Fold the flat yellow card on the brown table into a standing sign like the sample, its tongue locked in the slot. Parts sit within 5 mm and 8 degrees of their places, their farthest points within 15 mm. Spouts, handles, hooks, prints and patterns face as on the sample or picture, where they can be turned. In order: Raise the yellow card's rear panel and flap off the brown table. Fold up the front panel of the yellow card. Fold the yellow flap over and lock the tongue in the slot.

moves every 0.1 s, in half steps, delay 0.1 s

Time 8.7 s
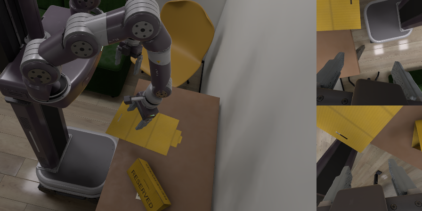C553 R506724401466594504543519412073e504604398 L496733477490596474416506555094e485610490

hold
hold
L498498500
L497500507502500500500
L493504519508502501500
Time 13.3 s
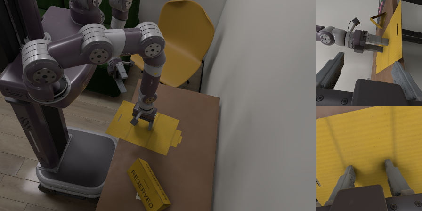C553 R517765420500600500594500466060e511638419 L494747464536500407500600500094e484683536

hold
R498506498
R494506499500496500500
R488506502500492500500
R476506503500486500500
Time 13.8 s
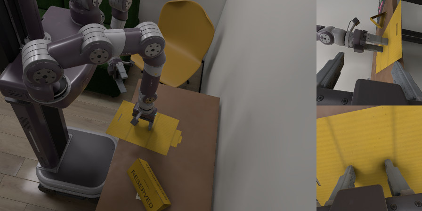C553 R517765421500600500595500468060e511638419 L495748464536500407500600500094e484683536

R466506503500480500500
R466508503500482500500
R472508500500490500500
R479508497500496500500
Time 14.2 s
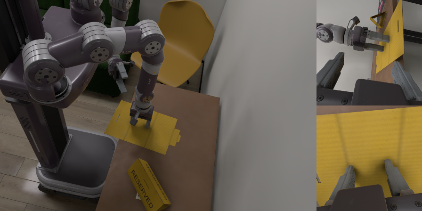C553 R514765422500600500598500479059e511638421 L495748464536500407500600500094e484682536

R483508496
hold
hold
R491490495
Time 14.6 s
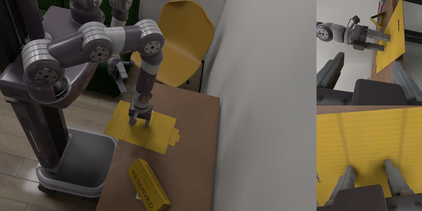C553 R513765422501600500598499480059e510638421 L495748464536500407500600500094e484682536

R499474492498500502489
R528474486498502502500
R550486481501506506500
R563496477501508508489
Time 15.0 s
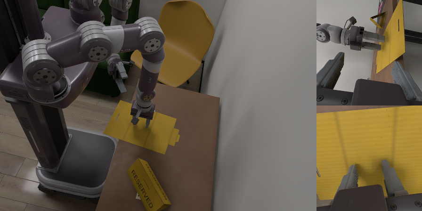C553 R516761420499600499598501479048e510635419 L495748464536500407500600500094e484682536

R575496473501506508500
R580496468501506504490
R582498468500508498500
R581500470499508492490
